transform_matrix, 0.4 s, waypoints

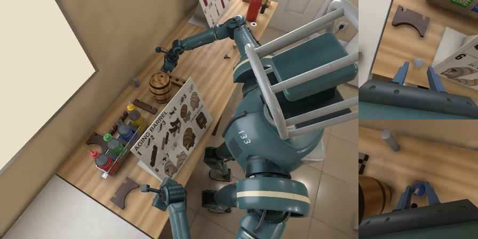R 485 -497 851, 47 6 -88, 13 -99 -1, 34. L 387 194 893, 36 -10 -93, -31 -95 -1, 48. Base. Camera 265 305 1766, 8 -47 -88, -99 -12 -3
right matrix: 0.874 0.127 0.468 0.485 0.109 -0.992 0.065 -0.497 0.473 -0.005 -0.881 0.851; gripper: 0.034
left matrix: 0.880 -0.306 0.364 0.387 -0.288 -0.952 -0.104 0.194 0.378 -0.014 -0.926 0.893; gripper: 0.048
base: 0.000 0.000 0.000

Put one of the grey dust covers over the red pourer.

right matrix: 0.875 0.118 0.469 0.486 0.102 -0.993 0.061 -0.497 0.473 -0.005 -0.881 0.851; gripper: 0.000
